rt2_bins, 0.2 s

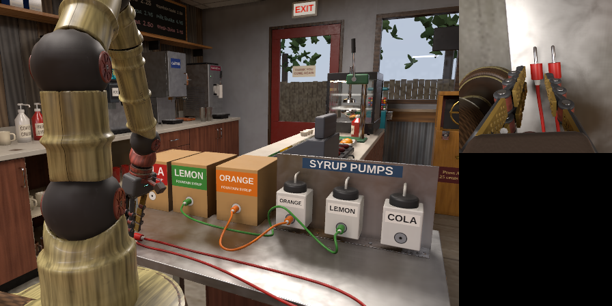R 423 181 860, 5 24 -97, 98 -20 0, 28. Base. Camera -417 -403 1264, 94 31 -18, 31 -95 -1

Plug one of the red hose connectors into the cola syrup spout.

0 128 126 116 128 128 133 201 128 128 128
